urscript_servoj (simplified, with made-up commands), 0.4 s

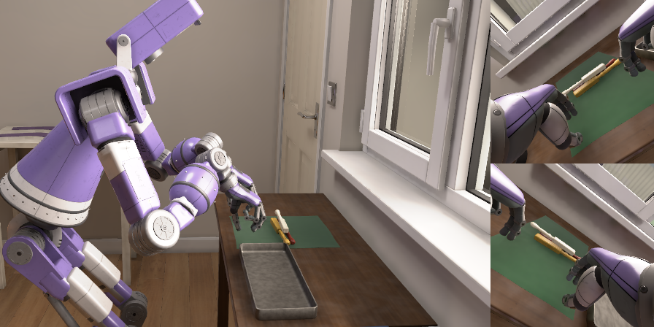R joints 50 26 -45 127 5 -97 52, 442 -70 51, 0 0 -100, 100 -1 0, 27, tips 15 26 124, 24 68 126, 6 68 125, -10 40 66. L joints 46 29 -40 129 8 -94 47, 442 101 50, 0 0 -100, -100 1 0, 34, tips 15 -22 124, 24 -71 125, 6 -72 125, -10 -40 66. Torso joints 392. Base. Camera 270 -1420 584, 12 96 -25, 99 -11 3
right: servoj([0.8699, 0.4491, -0.7910, 2.2130, 0.0929, -1.6925, 0.8999])
right: rq_move(183)
right: set_thumb([0.015, 0.026, 0.124])
right: set_index([0.024, 0.068, 0.126])
right: set_middle([0.006, 0.068, 0.125])
right: set_ring([-0.010, 0.040, 0.066])
left: servoj([0.8030, 0.5033, -0.6894, 2.2435, 0.1310, -1.6477, 0.8228])
left: rq_move(165)
left: set_thumb([0.015, -0.022, 0.124])
left: set_index([0.024, -0.071, 0.125])
left: set_middle([0.006, -0.072, 0.125])
left: set_ring([-0.010, -0.040, 0.066])
set_torso([0.392])
set_base([0.000, 0.000, 0.0000])

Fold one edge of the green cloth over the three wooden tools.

right: servoj([0.8408, 0.4554, -0.8037, 2.1779, 0.0677, -1.6349, 0.9072])
right: rq_move(165)
right: set_thumb([0.015, 0.023, 0.124])
right: set_index([0.024, 0.072, 0.125])
right: set_middle([0.006, 0.072, 0.125])
right: set_ring([-0.010, 0.041, 0.066])
left: servoj([0.7723, 0.5079, -0.7006, 2.2085, 0.1054, -1.5874, 0.8278])
left: set_thumb([0.015, -0.023, 0.124])
left: set_ring([-0.010, -0.040, 0.067])
